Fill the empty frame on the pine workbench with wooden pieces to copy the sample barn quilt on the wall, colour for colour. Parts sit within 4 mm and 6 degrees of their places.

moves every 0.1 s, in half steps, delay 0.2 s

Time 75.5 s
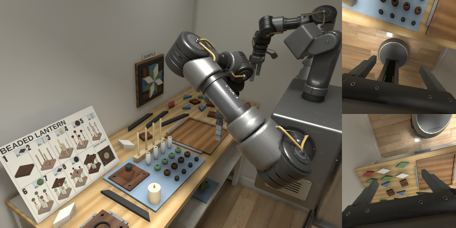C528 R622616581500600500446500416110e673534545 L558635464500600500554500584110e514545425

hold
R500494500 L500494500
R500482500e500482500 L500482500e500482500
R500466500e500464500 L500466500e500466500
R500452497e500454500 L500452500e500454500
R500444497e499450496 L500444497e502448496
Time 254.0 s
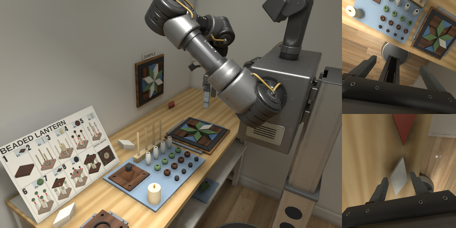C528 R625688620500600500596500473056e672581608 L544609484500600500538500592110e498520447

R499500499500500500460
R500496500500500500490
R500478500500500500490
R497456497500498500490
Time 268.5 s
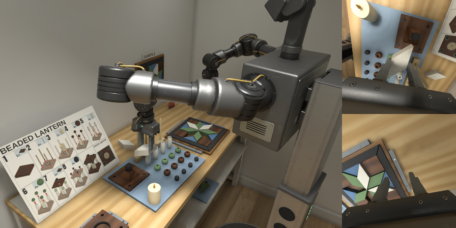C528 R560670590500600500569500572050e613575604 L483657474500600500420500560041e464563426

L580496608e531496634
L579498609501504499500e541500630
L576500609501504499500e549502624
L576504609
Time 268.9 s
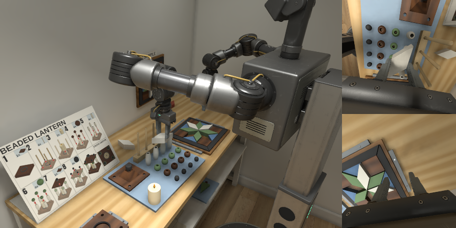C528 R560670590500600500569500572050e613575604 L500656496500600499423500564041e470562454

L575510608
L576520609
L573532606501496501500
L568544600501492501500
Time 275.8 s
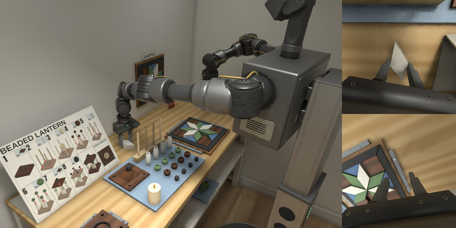C528 R560670590500600500569500572050e613575604 L447688520500600500425500434041e482593476

hold
L501488501
L504468502
L512446513500498500500
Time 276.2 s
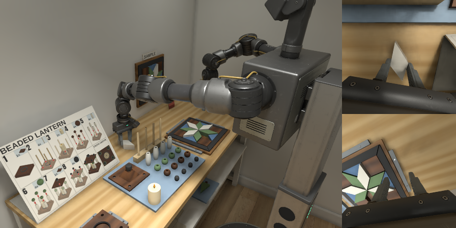C528 R560670590500600500569500572050e613575604 L447687520500600500425500434041e482593476

L530432532500492500500
L550430554500486500500
L568438571500482500500
L582448580500484500500
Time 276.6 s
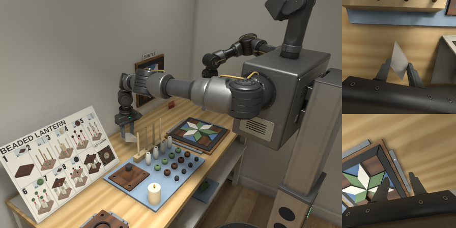C528 R560670590500600500569500572050e613575604 L452675526500600500428500430041e481584477

L590458580500488500500e544470557
L600468571e542472551
L608476558500502500500e535470538
L616486543499512499500e528474531
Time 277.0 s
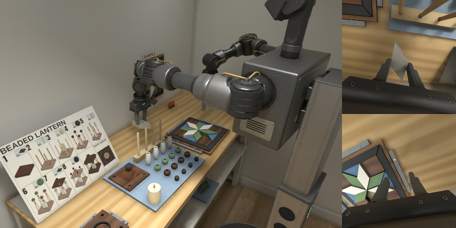C528 R560670590500600500569500572050e613575604 L471666543499600500435500424041e490578487

L622494529499518499500
L624498519500524500500
L627504511501526499500e523492517
L627512500500530497500e525486521
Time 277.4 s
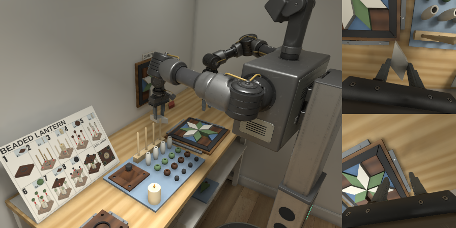C528 R560670590500600500569500572050e613575604 L495664550499600500426499432041e495574492

L626516490499532499500
L625520482500532500500
L625524480500532500500
L621526478500532497500
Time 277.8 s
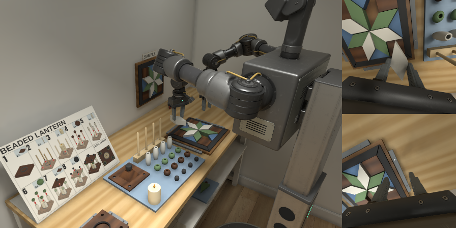C528 R560670590500600500569500572050e613575604 L521667548499600500413499450041e501573497

L613528478499532499500
L594528478500528500500
L577526483500522500500
L556520487500516500500
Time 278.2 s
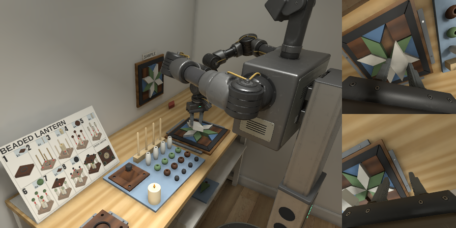C528 R560670590500600500569500572050e613575604 L545673544500600500405500470041e509577502

L536514492499510499500
L517508495
L506502497501502499500
hold
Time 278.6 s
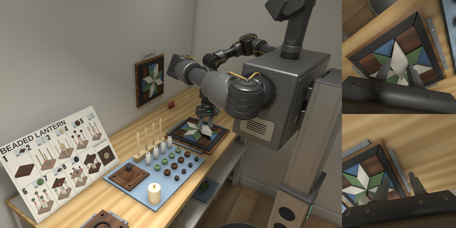C528 R560670590500600500569500572050e613575604 L553676542500600500402500478041e514580505

hold
hold
L500504503
L500512503
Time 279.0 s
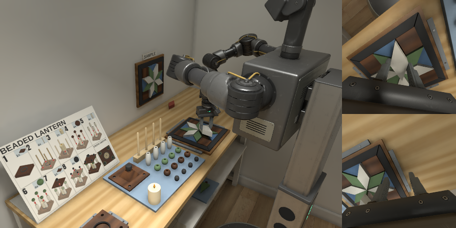C528 R560670590500600500569500572050e613575604 L553676542500600500402500479041e513580504

L501526501
L500536500
L501540499
L500536500
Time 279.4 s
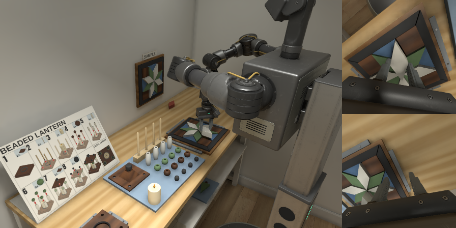C528 R560670590500600500569500572050e613575604 L553681542500600500402500479041e514583505

L500524500
L499510499
hold
L501500499
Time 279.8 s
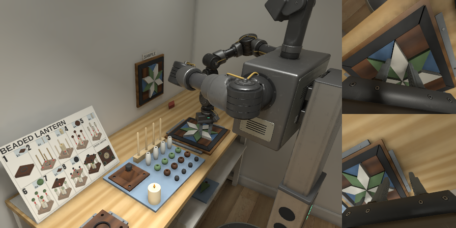C528 R560670590500600500569500572050e613575604 L553686542500600500402500479041e515587505

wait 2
L500500500499498501510
L500500500499498501509
L500500500500500500500
hold
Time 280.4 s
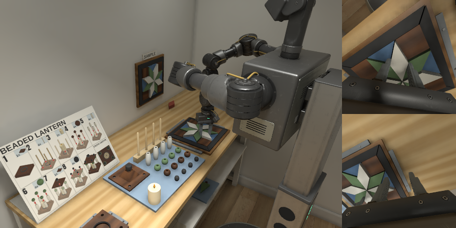C528 R560670590500600500569500572050e613575604 L553686542500600500402500478044e516587505

L499488499
L497466497e493470501
L486446485e476452492
L465434465
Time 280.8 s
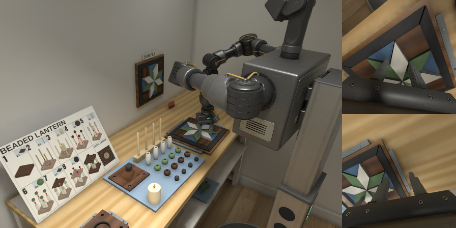C528 R560670590500600500569500572050e613575604 L553685542500600500402500478050e515585505

L441432445
L424440426
L413446417
L410450414
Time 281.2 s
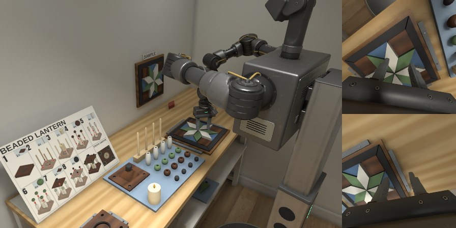C528 R560670590500600500569500572050e613575604 L545672534500600501402500478050e501574497

L414450416
L418452420
L428458431e443458417
L440466441
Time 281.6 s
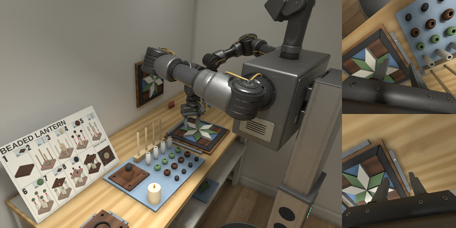C528 R560670590500600500569500572050e613575604 L527661517500600501402500478050e483565479

L458476457
L474486475
L486492488
hold
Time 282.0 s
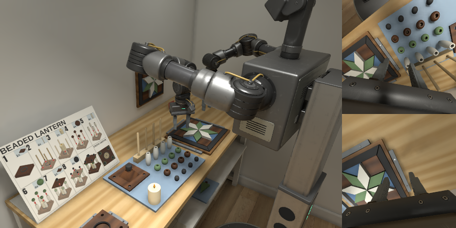C528 R560670590500600500569500572050e613575604 L516655506500600501402500478050e476560467

hold
hold
hold
hold
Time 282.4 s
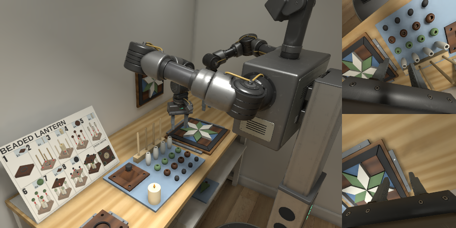C528 R560670590500600500569500572050e613575604 L515654505500600500402500478050e476560466

hold
hold
hold
hold
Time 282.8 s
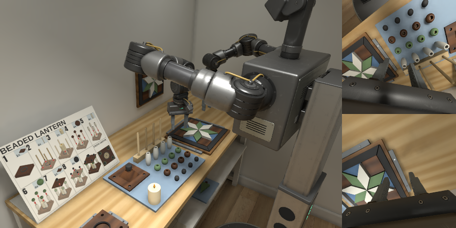C528 R560670590500600500569500572050e613575604 L515654505500600500402500478050e476560466

hold
hold
hold
hold
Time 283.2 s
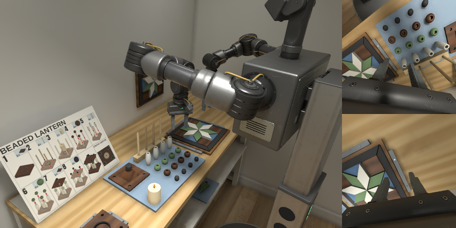C528 R560670590500600500569500572050e613575604 L515654505500600500402500478050e476560466

done
